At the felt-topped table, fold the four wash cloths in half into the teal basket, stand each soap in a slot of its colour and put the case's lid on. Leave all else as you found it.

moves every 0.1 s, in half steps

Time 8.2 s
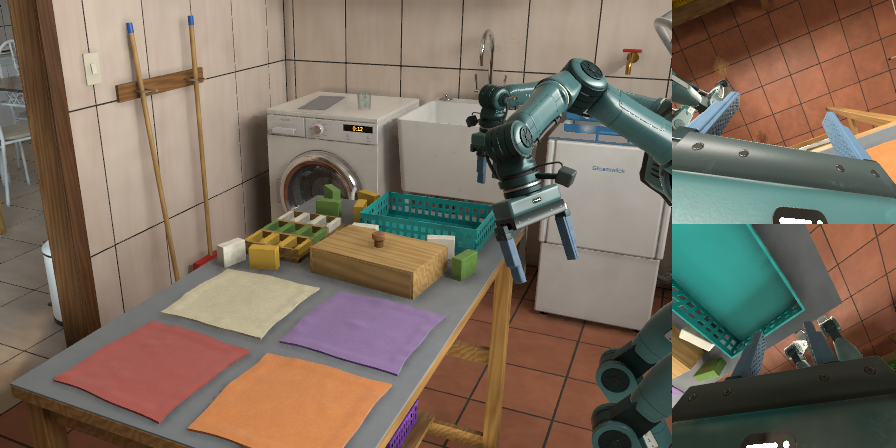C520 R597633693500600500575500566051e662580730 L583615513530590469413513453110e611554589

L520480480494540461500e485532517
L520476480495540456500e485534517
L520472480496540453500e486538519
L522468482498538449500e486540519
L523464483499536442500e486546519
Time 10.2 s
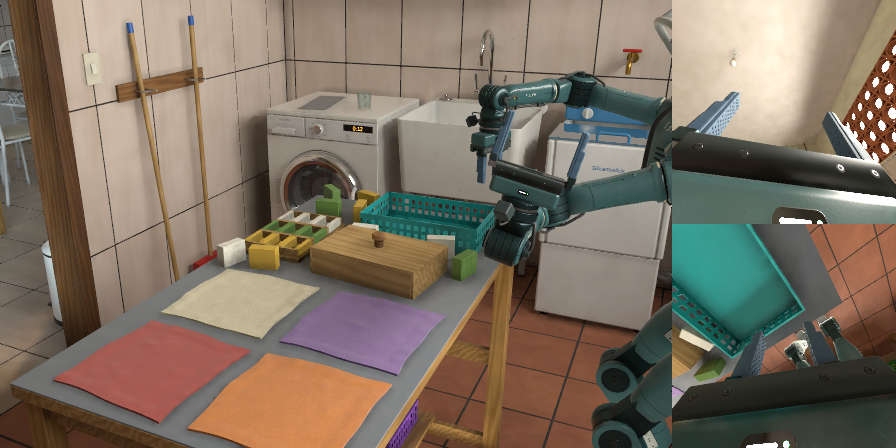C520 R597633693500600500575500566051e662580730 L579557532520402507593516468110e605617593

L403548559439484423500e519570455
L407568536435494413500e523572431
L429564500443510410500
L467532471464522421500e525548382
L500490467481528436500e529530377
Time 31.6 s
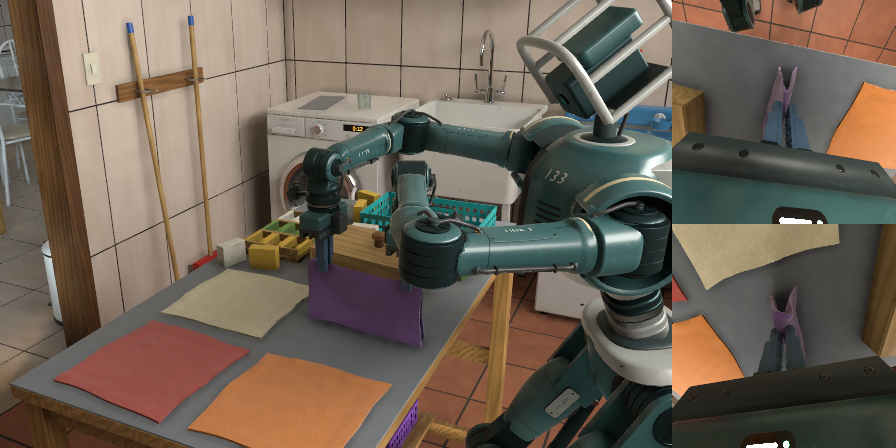C520 R490642574500600500549500587007e537585633 L529642552500600500451500413006e528592477

R500460500500498500500 L500460500
R500460500 L500460500
R500460500 L500460500
R500460500 L500460500
R500460500 L500460500
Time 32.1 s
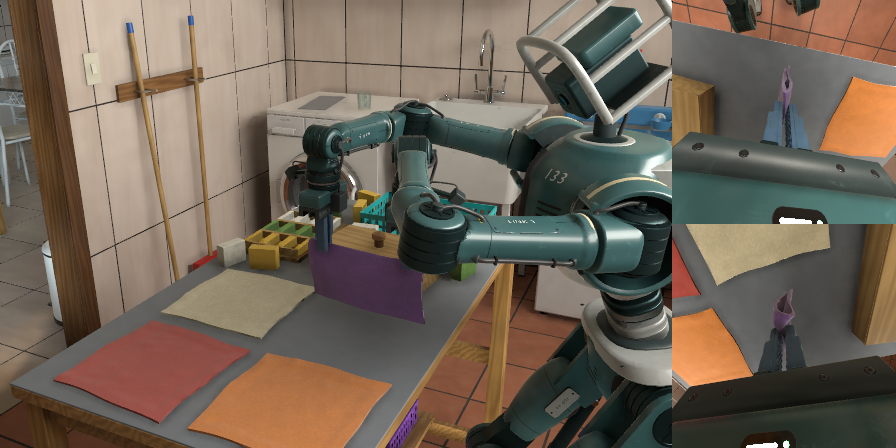C520 R490630574500600500549500587007e537580632 L529630552500600500451500413006e529586478

R500460500 L500460500
R500460500 L502462499
R500460500 L500462500
R500464500 L500464500e506466498
R500468500 L500468500e510456496
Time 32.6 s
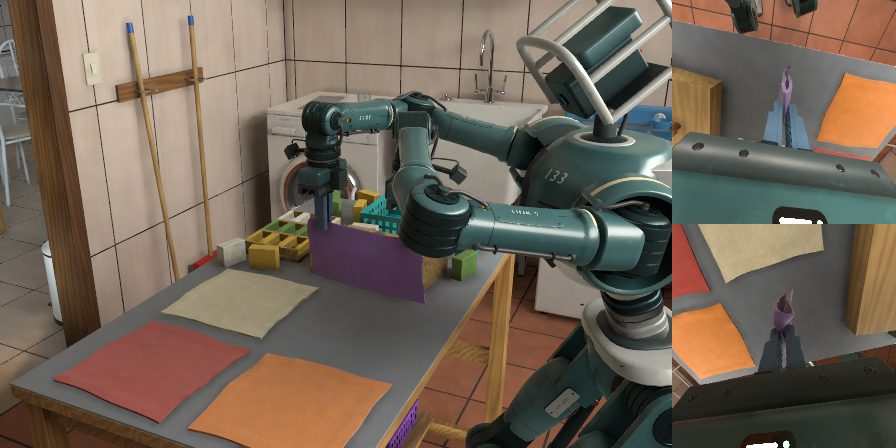C520 R490619574500600500549500587007e538575631 L529619552500600500451500413006e530579478

R500474500 L500474500e508468497
R500482500 L500482500e504484500
R500492500 L500490500
R500498500
hold
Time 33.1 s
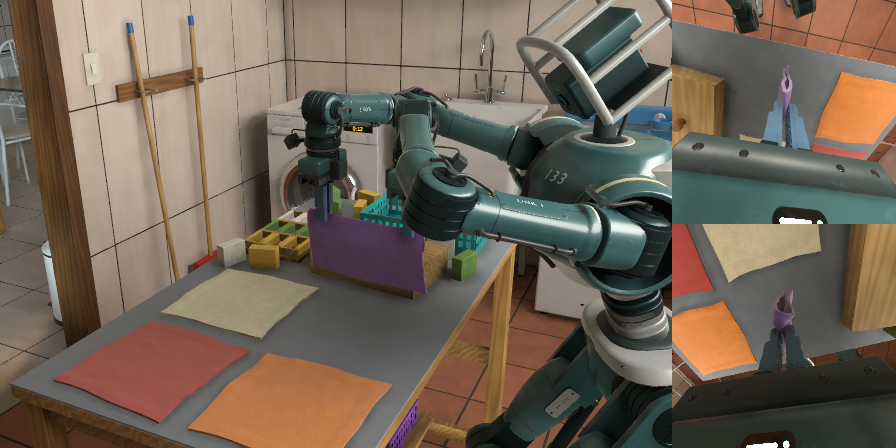C520 R490615574500600500549500587007e538573630 L529615552500600500451500413006e531574478

hold
hold
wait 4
B499498499
B497494498
B496491498
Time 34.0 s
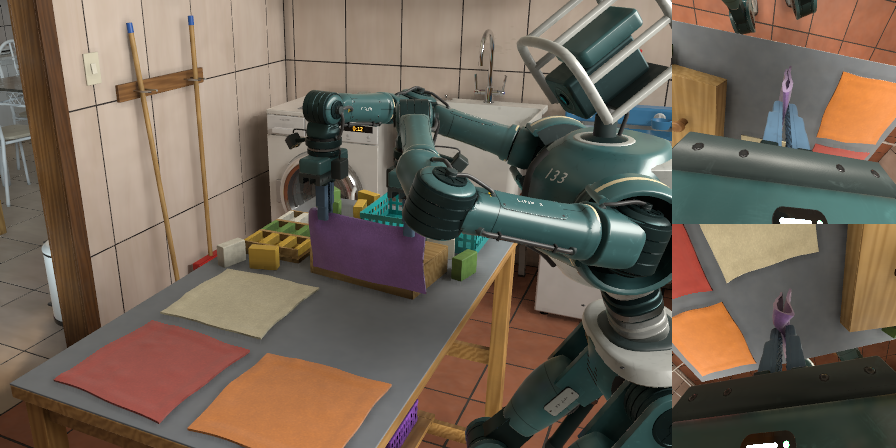C520 R491615576500600500549500587007e539573632 L530615554500600500450500413006e531574480

B495488497
B493484496
B492481495
B491479495
B489476494
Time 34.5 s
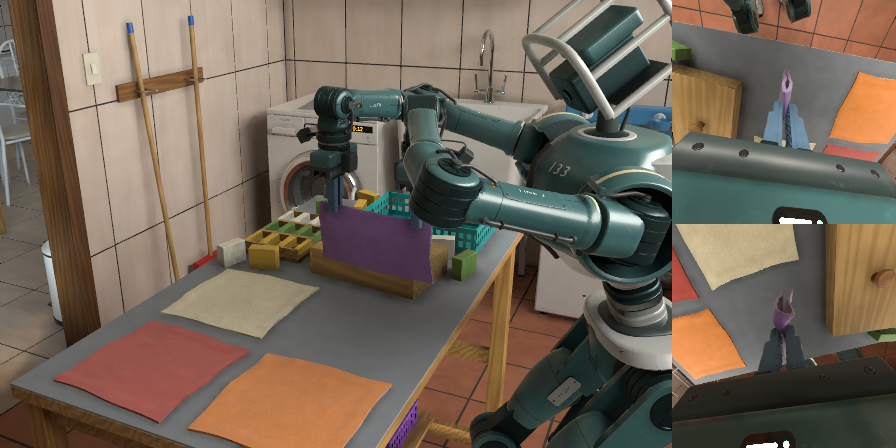C520 R496615588500600500550500586007e544573642 L535615565500600500449500414006e534574490

B488473493
B487471492
B486469492
B485467492
B484465491
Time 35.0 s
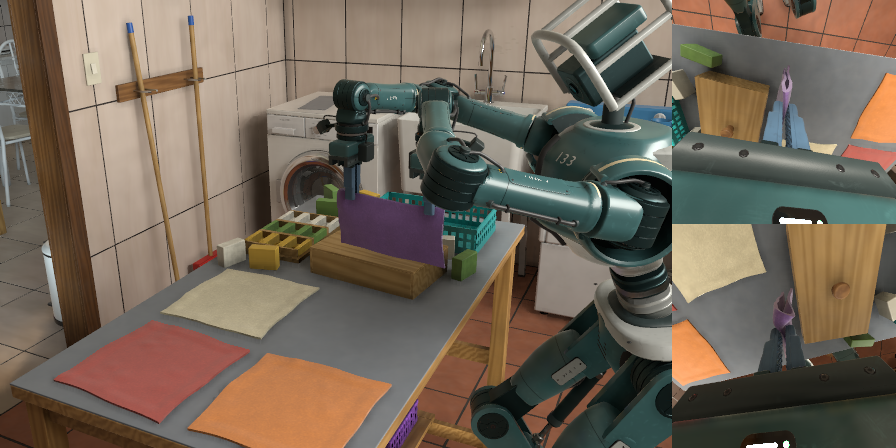C520 R504615606500600500553500585007e555573660 L543615582500600500447500415006e541574508

B484464490
B484463490
B483463490
B483462490
B483461490
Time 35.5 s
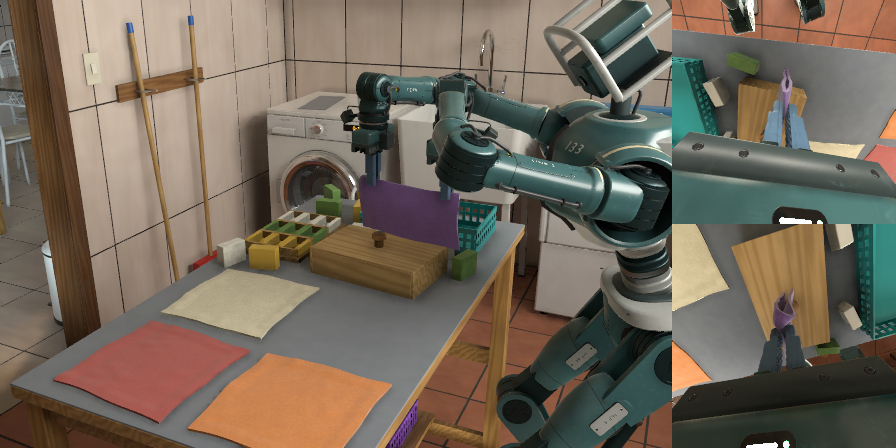C520 R518615633500600500556500583007e570573682 L555615607500600500443500418006e549574531

B483461490
B483462490
B483463490
B483464491
B484465491
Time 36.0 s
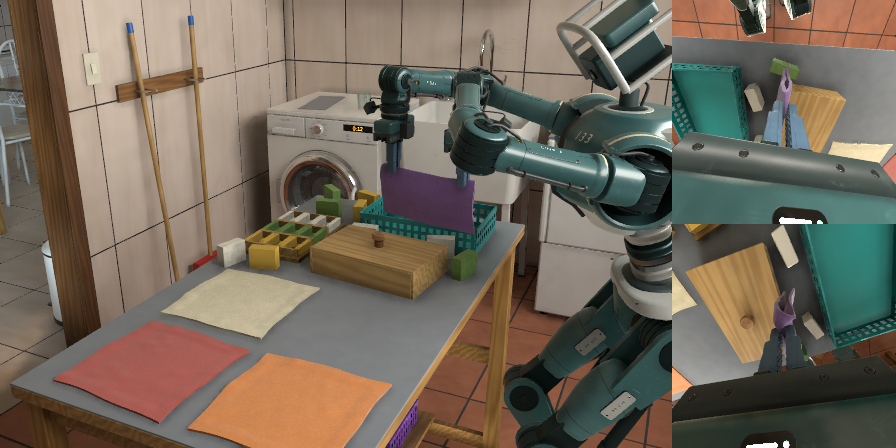C520 R532615657500600500559500581007e585573704 L568615630500600500440500420006e559574554

B485467491
B486468492
B487470493
B488472493
B489475493
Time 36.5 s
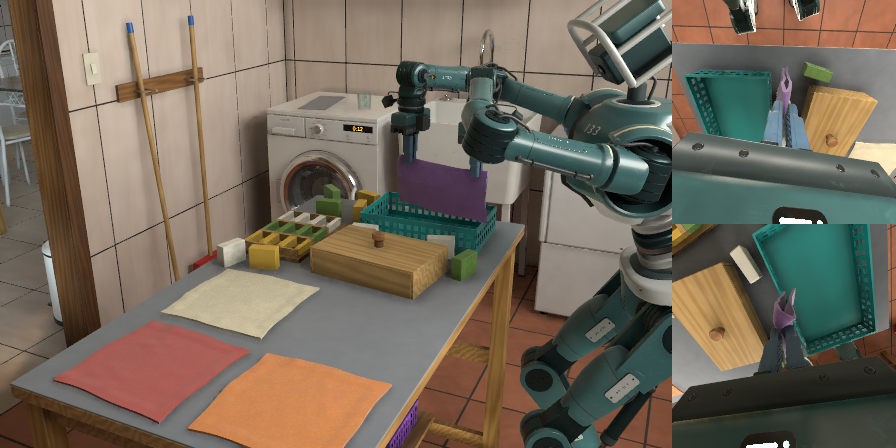C520 R542615674500600500561500579007e598573722 L578615646500600500438500422006e568574573

B490478494
B491481495
L499500498502500499500 B493484496
B494487496
B496490497
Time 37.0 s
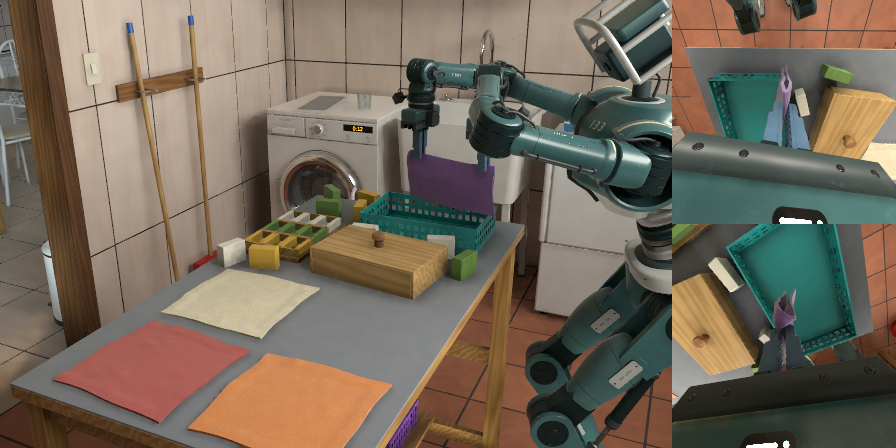C520 R550615686500600500563500578007e607573732 L584615657501600500437501423006e573574584

B497493498
hold
hold
hold
hold
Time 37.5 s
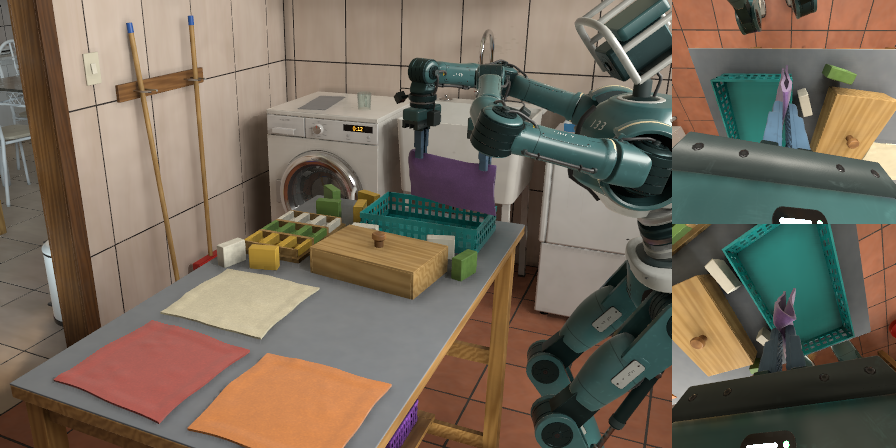C520 R551615687500600500563500577007e608573734 L585615658501600500436501423006e574574585

hold
hold
hold
hold
hold
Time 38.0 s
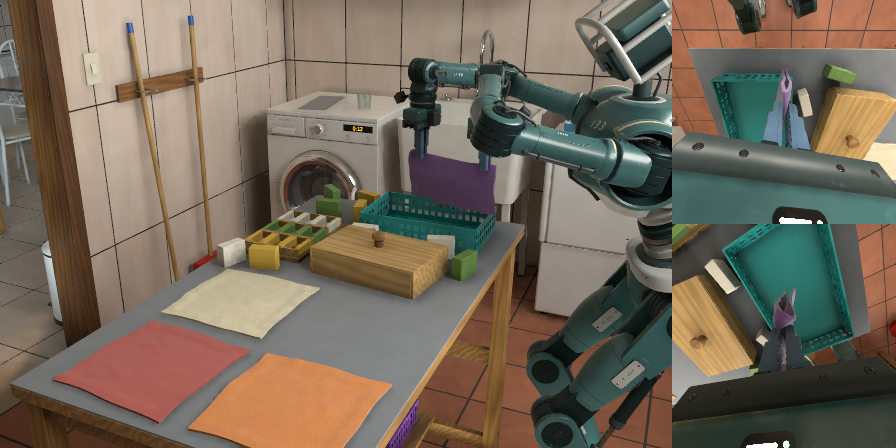C520 R551615687500600500563500577007e608573734 L585615658501600500436501423006e574574585

hold
hold
hold
hold
R497500507 L499500510
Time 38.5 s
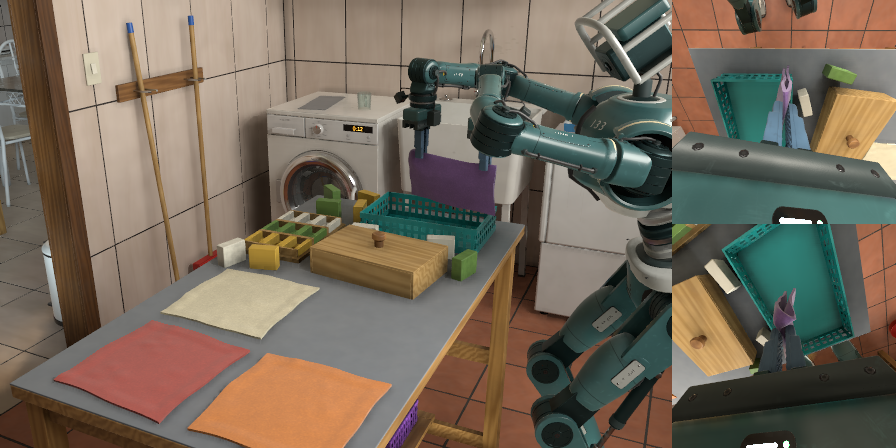C520 R551615687500600500563500577007e608573734 L585615658501600500436501423006e574574585

R494500516500498500500 L497500521500498500500
R490502525500496500500 L495500534500496500500
R487502532500494500500 L495502544500494500500
R486502535500494500500 L495502548500492500500
R486502537500494500500 L494502551500492500500
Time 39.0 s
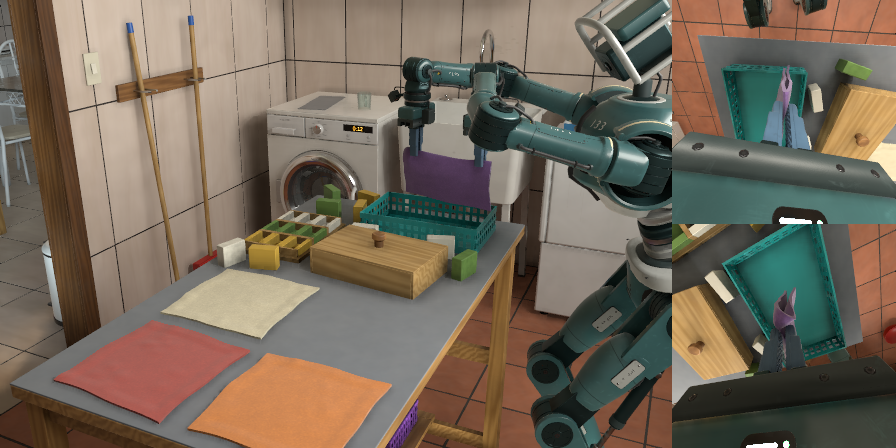C520 R548615694500600500560500580007e609574736 L584615668501600500440501420006e575574595

R486502537500492500500 L494504551500494500500
R486504537500492500500 L493504549500494500500
R486504535500494500500 L494506546501492502500
R488504534500494500500 L496506543501492502500
R490506530501492502500 L497506540500494500500
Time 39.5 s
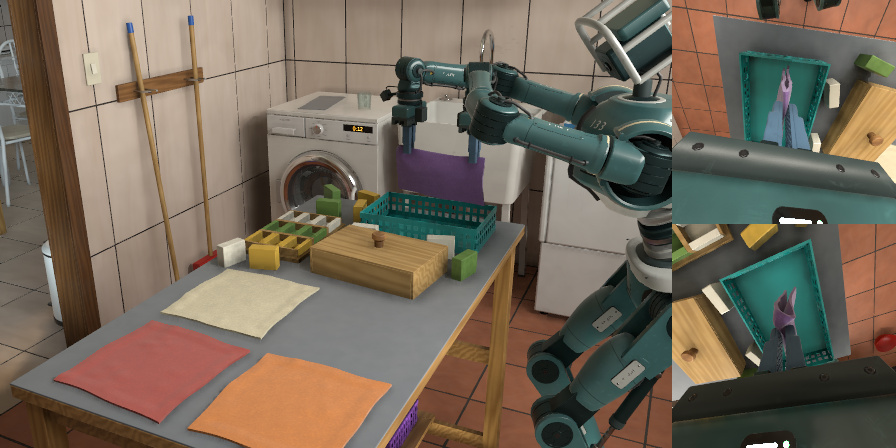C520 R544617705500600500554500584007e610575738 L583617682500600500446500416006e577574607

R492508529501492502500 L496506538500494500500
R493508526500494500500 L499508536500492500500
R494508525500494500500 L500508533501492502500
R496508524500492500500 L499508529501492502500
R498510520500492500500 L502510525500492500500
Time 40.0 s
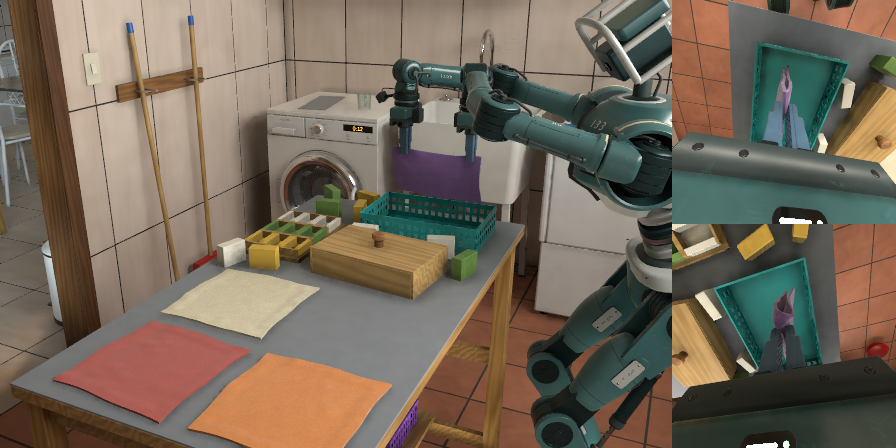C520 R543619712500600500548500588007e611577740 L583619691500600500452500412006e580575616

R501510516500494500500 L505510523500494500500
R502510515500494500500 L504510521500494500500
R503514517 L503514517
R504520514500498500500 L504520514
R506526513 L506526513
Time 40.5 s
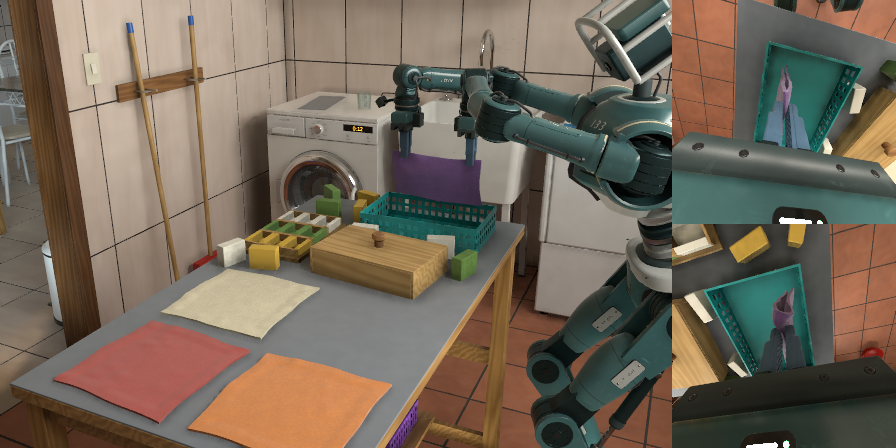C520 R544623716500600500544500590007e612579743 L584623696500600500455500411006e583576622

R506532513 L506532513
R505540511 L506540513
R504544510 L505544511
R503544508 L504542507
R504538507 L503538505
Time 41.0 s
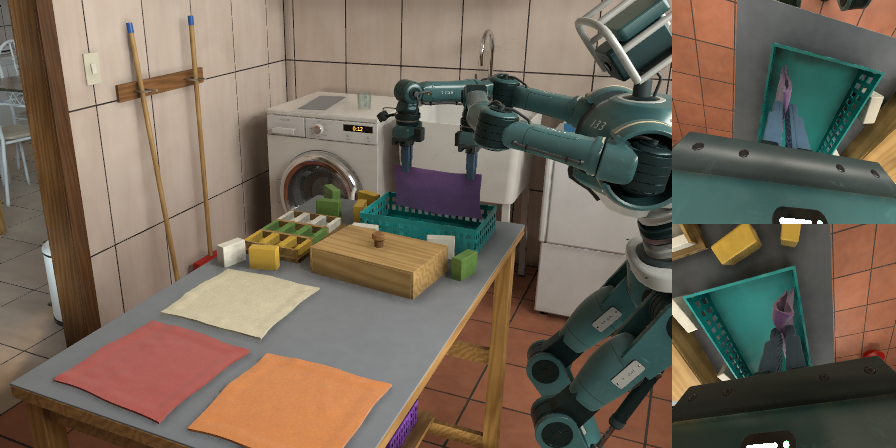C520 R545633719500600500545500589007e614584747 L585633699500600500455500411006e583582624

R503530505 L504530502
R502522503 L503522501
L500512500
hold
hold
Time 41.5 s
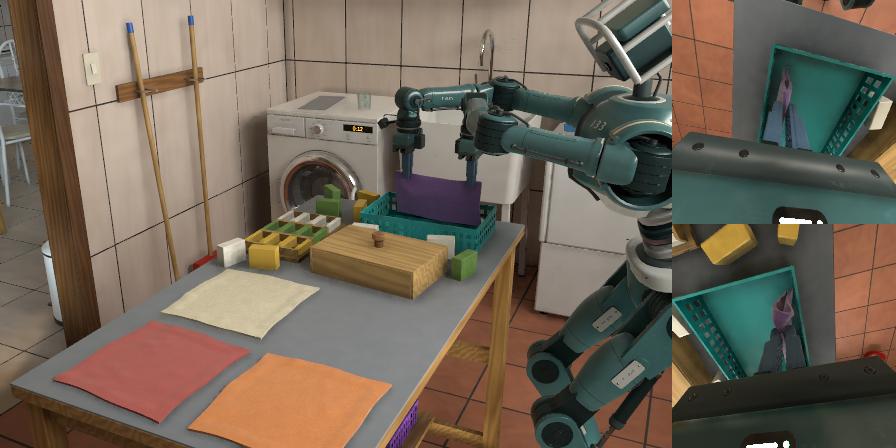C520 R545638719500600500545500589007e615586748 L586638699500600500455500411006e582584624

R500500500
hold
hold
hold
hold
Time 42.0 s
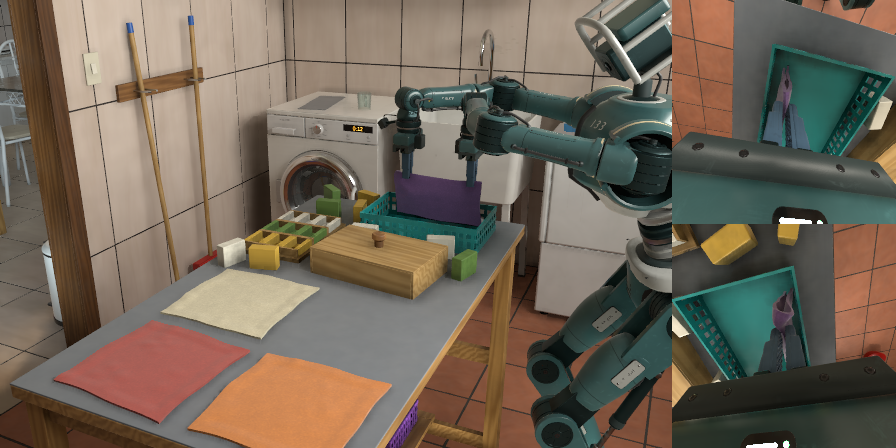C520 R545638719500600500545500589007e615586748 L586638699500600500455500411006e582584624

hold
R499504498 L500504500500498500500
R498510497 L499510498
R498516497 L498516497
R497518495 L498518494
R495520492502500499500 L496518490502500499500
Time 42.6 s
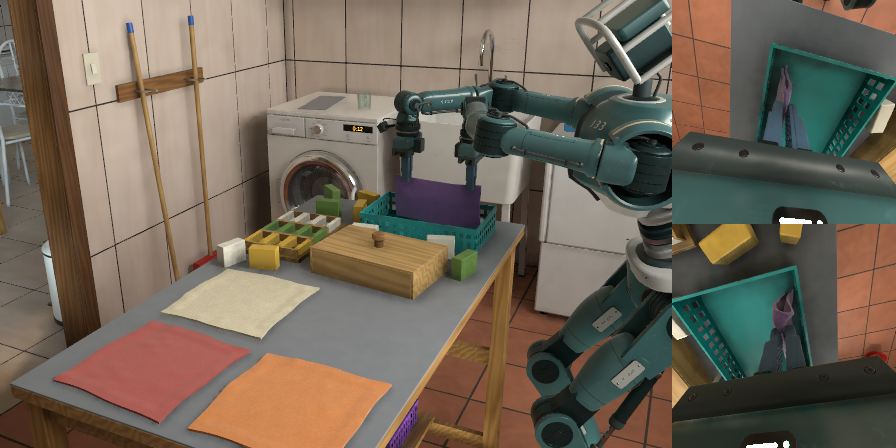C520 R545641718500600500545500590007e614588748 L585641699500600500456500410006e582586624

R495520489 L494518487
R493516485504500500500 L492516484503500501500
R491514482 L492514484503500501500
R489512479502500499500 L490514480503498498500
R489512479503500498500 L489514479503500498500
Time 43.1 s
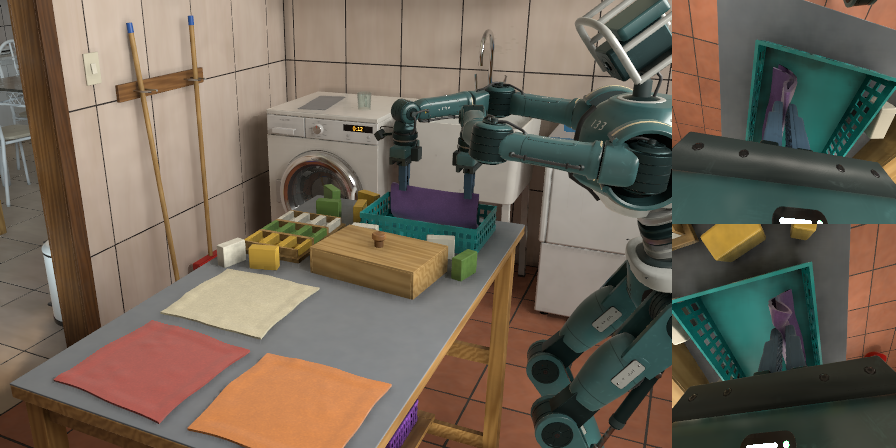C520 R543645715501600502545498589007e611589743 L583645695500600502456502410006e579588618

R492512479 L491512478503500498500
R492514479504500500500 L492512479503500498500
R491514482506500498500 L491514482505500497500
R491514482506498498500 L491514482505500497500
R491514482505500497500 L491514482505500497500
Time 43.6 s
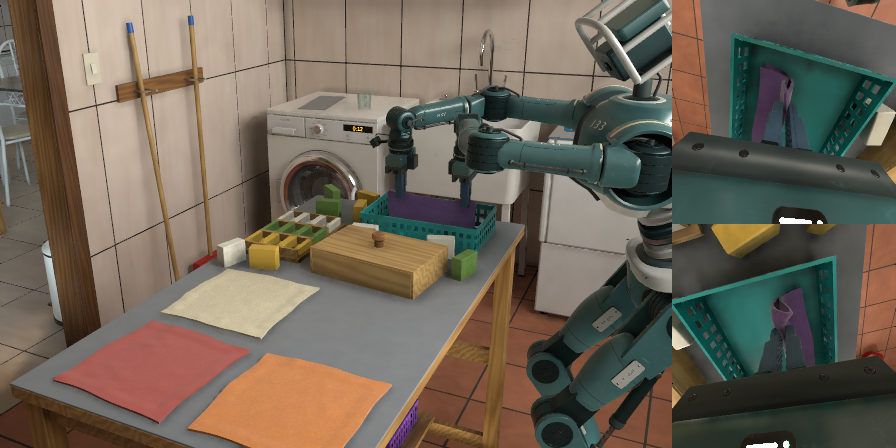C520 R540649709503600507544493589007e607591737 L580649689503600506456507410006e575591610

R491514482505500497500 L494516483503500498500
R491516482506500498500 L491516482503500498500
R491516482504500500500 L491514482506500498500
R491516482505500497500 L491516482508500497500
R492516484505500497500 L491516482505500497500
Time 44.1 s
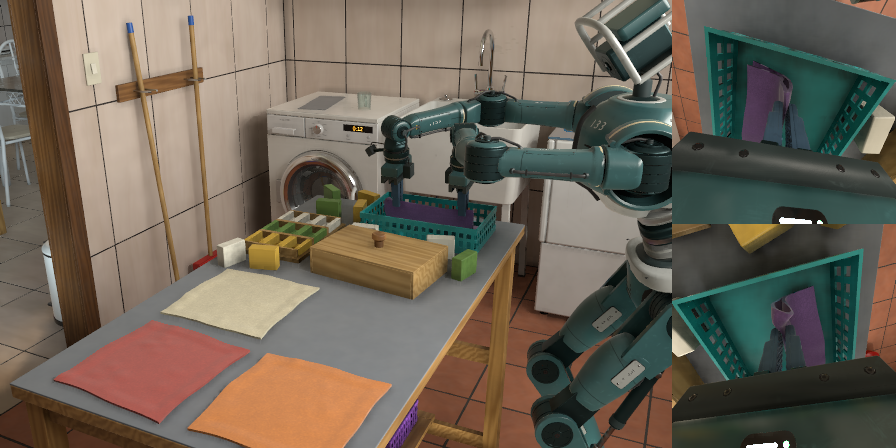C520 R538654704506599511544487589007e602593729 L578654684505599512456513411006e573595603

R492516484506500498500 L492516484505500497500
R492516484506500498500 L493516485505500497500
R494516483508500497500 L492518484507500496500
R492516484508500497500 L494518483507500496500
R493518485505500497500 L493518485506500498500
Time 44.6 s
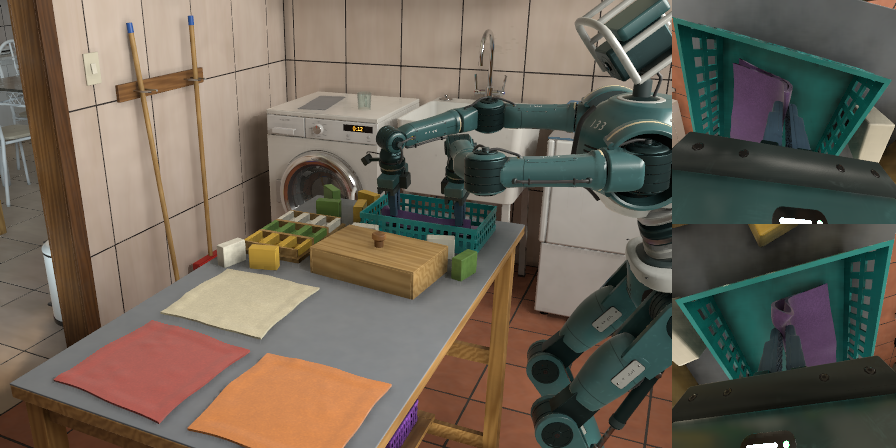C520 R535658699508598517544481588007e599595720 L576658679509598517457519412006e572599595

R493520485505500497500 L493518485504500500500
R491520486506500498500 L493520485505500497500
R493520485506500498500 L493520485505500497500
R495518489 L494518487505500497500
R496516490503500498500 L496516490
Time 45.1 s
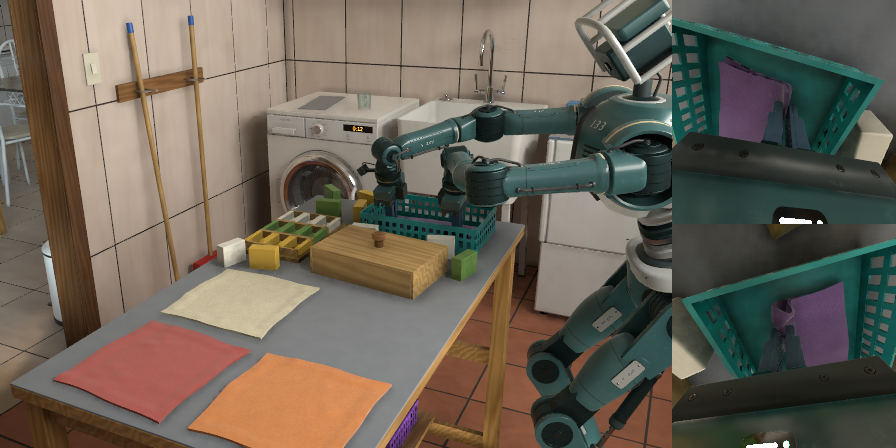C520 R534663696511597522543476587007e597599711 L574663676511597521457524413006e572603589

R496512493 L496514493502500499500
R497510495503500501500 L497510495502500499500
L498504497
R499502498 L500502500
hold
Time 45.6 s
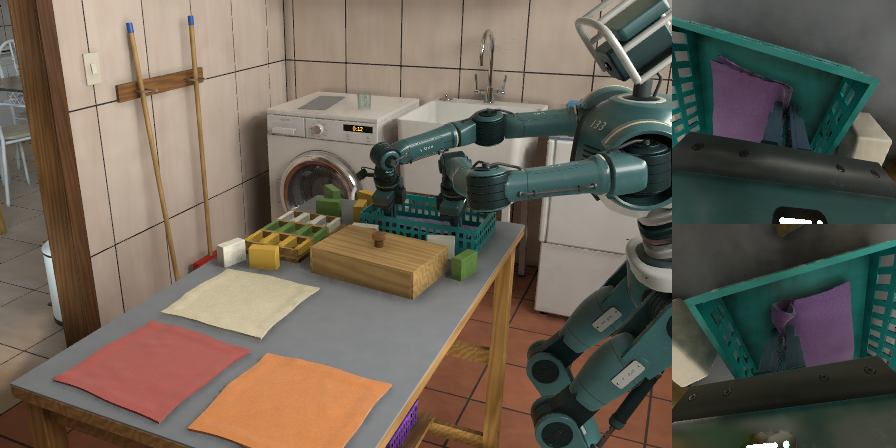C520 R533666695511597523543474586007e597600707 L573666674512597523458526413006e572604587

hold
R500500500499500498519 L500500500500500500520
hold
hold
hold
